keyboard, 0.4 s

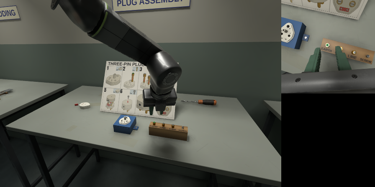R 55 292 504, -4 87 50, 100 0 7, 30. Base. Camera 417, -1 39 92, 100 3 0

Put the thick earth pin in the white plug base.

> a4 f20 w15
